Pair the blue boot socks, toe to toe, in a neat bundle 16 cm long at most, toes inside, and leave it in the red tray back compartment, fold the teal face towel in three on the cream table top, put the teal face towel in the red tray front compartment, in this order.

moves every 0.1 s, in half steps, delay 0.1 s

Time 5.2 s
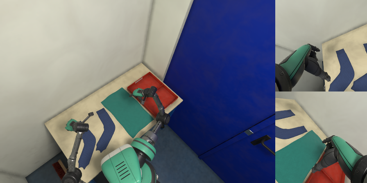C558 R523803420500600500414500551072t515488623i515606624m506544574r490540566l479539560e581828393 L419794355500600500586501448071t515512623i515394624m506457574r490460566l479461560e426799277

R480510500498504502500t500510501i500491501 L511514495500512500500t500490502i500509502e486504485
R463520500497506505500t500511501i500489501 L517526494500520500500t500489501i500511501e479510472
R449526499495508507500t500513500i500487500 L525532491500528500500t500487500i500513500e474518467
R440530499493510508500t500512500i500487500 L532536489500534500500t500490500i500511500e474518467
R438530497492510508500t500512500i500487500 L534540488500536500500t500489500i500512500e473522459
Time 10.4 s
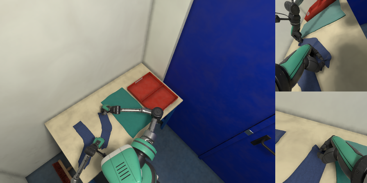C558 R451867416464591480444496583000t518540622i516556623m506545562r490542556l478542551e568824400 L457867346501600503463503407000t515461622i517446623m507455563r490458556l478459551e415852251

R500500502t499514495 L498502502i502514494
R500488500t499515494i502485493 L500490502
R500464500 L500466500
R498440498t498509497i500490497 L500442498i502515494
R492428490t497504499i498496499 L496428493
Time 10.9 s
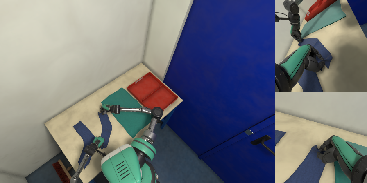C558 R451864417465591479444497583000t518539623i519555624m506545562r490543556l478542551e568823400 L457864347501600503463503407000t515461622i517445623m507455563r490457556l478459551e415850253

R484424483i499495499 L492424483t502484494
R474424473t499506498 L484426475
R463430463500498500500i501494498e459468511 L478432466498498500500t502483494
R450450451500492500500e449470511 L474450457498494500500i503516493
R442470443500488500500t500507498i501493497 L470468447500490500500
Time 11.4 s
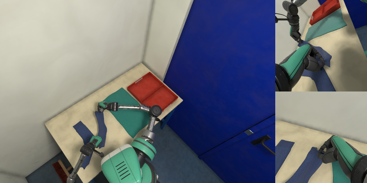C558 R446844411465591479443497582000t516539623i516555624m506545562r490543556l478542551e561817402 L454844341501600503463503407000t515461623i516445624m507455563r490457556l478459551e412841253

R434482435500486500500t500506498i501494498 L466484440500486500500t502483493
R432490433500486500500 L464494438498484500500
R434496435500486500500 L464496440498484500500
R442496441498486502500 L470496445500486500500
R458496456500488502500e454492498 L479496460500490500500
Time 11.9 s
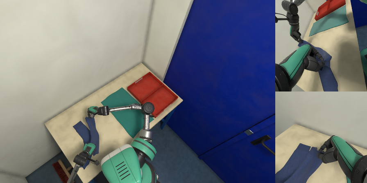C558 R428839394469592475434498575000t517539623i516555624m506545562r490543556l478542551e544807403 L444839326500600503476503403000t515460623i516445624m507455563r490457556l478459551e411840237

R474498473t499508497i501492497e471496498 L487498476498494500500
R487500488500498500500t499506498i501494498 L494500489
hold
hold
hold
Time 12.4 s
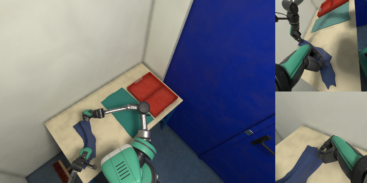C558 R421839387470592473429497571000t517539623i516555624m506545562r490543556l478542551e537805403 L441839319500600503481503402000t515460623i516445624m507455563r490457556l478459551e411840230

Li503517493
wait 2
R498510498 L498508498t503482493
R493522497 L493520497
R487540495 L487540497
R480556494 L480556494
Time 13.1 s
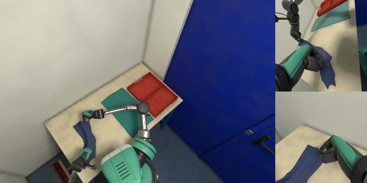C558 R420842387470591473429497571000t517539623i516555624m506545562r490543556l478542551e536806403 L440842319500600503481502402000t515460623i516445624m507455563r490457556l478459551e411841229

R476562491 L474562491
R471560490 L471560490
R469554490e465518499 L469554490e511514477
R469550488t499507498i501493498e465516498 L469550488e514510460
R467546491t499506498i501494498e464504494 L469546488
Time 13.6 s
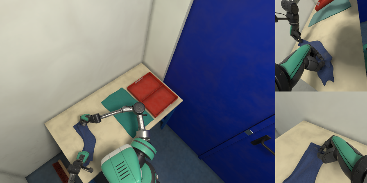C558 R413859384470592473429498571000t517539623i516555624m506545562r490543556l478542551e529809403 L432858317500600502481502402000t515460623i517445624m507455563r490457556l478459551e415848219

R471536490t499507498i501493498e469490490 L471538490502500500500
R480530492t500510497i502490496e476496493 L480530492i503518493
R487516497t500511496 L487518495i503517493
R492508502t499507498i501493498m500500502r500499502l500500501 L493508495t502488495i502512495m500500502r500501502l500500501
R495502503t499499500i499500500m500499507r500499503l500499503 L497502495t501497499i500502499m500501507r500501504l500501503
